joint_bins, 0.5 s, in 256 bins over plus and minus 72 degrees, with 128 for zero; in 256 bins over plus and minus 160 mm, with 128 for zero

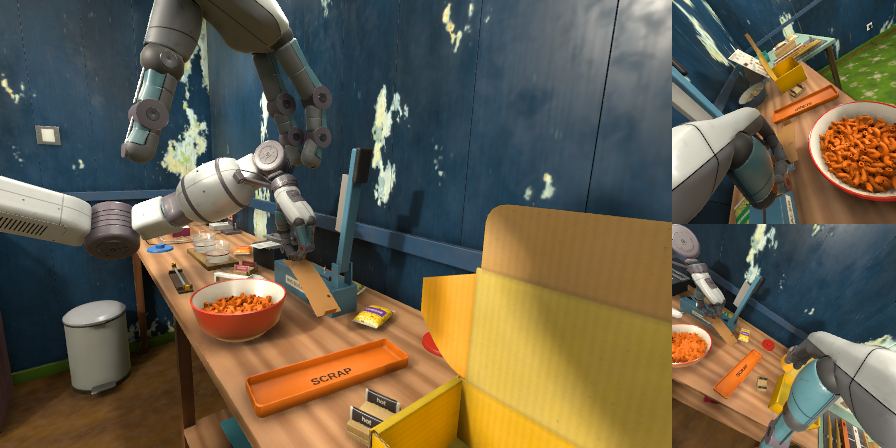R joints 111 78 -42 130 82 -94 47, 577 -352 359, 0 0 -100, 100 0 0, 119, tips 21 -14 152, 30 130 154, 6 130 155. L joints 96 19 -41 78 77 -90 -40, 838 1 124, -1 -1 -100, -11 99 0, 0, tips 24 -49 133, 28 -66 136, 9 -56 79. Torso joints 310. Base. Camera 472 -653 345, 58 79 -18, 81 -59 2

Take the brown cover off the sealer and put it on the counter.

128 128 128 128 128 128 128 255 128 128 128 128 128 128 128 128 128 125 130 128 128 128 129 125 0 128 128 128 128 128 128 128 128 128 128 128 128 128
